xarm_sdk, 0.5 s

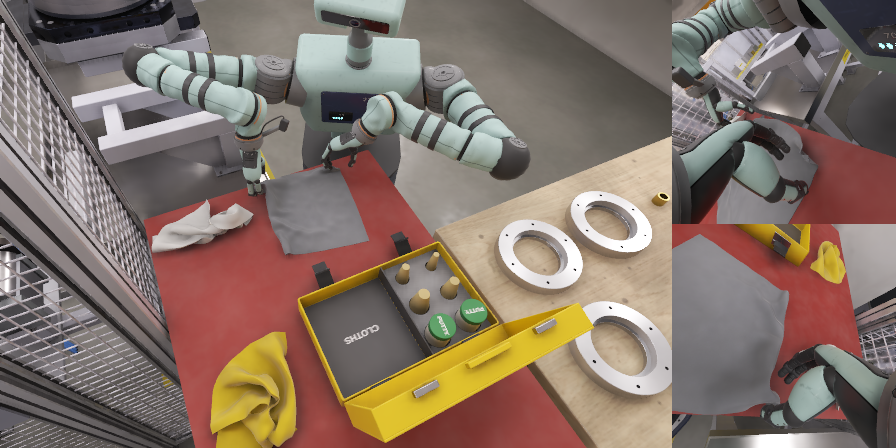R 372 -232 50, -37 3 -93, 93 -7 -37, 40, tips 13 13 104, 18 66 105, 3 66 105. L 297 -34 50, 1 0 -100, -10 100 0, 40, tips 13 -13 105, 18 -66 105, 4 -66 105. Base. Camera 1039 -33 792, -59 0 -81, -5 100 3
right.set_servo_cartesian([372.3, -232.2, 49.8, -158.4, -0.1, 85.6])
right.set_gripper_position(422)
right.move_thumb(12.6, 13.1, 104.3)
right.move_index(17.6, 65.7, 105.2)
right.move_middle(3.5, 65.8, 105.1)
left.set_servo_cartesian([297.2, -34.0, 49.8, 179.9, 0.6, -174.3])
left.set_gripper_position(425)
left.move_thumb(13.1, -12.9, 104.5)
left.move_index(17.9, -65.9, 105.2)
left.move_middle(3.5, -65.6, 105.0)
base.move(0.0, 0.0, 0.0)

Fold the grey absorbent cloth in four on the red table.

right.set_servo_cartesian([372.2, -232.1, 90.2, -158.0, 0.0, 85.5])
right.set_gripper_position(420)
right.move_thumb(12.5, 13.3, 104.2)
right.move_index(17.4, 66.0, 105.2)
right.move_middle(2.7, 66.1, 105.3)
left.set_servo_cartesian([296.7, -33.7, 91.3, 179.9, 0.1, -174.4])
left.set_gripper_position(427)
left.move_thumb(13.0, -12.9, 104.6)
left.move_index(17.0, -65.6, 105.1)
left.move_middle(3.6, -65.8, 105.0)
base.move(-0.2, 0.0, 0.0)
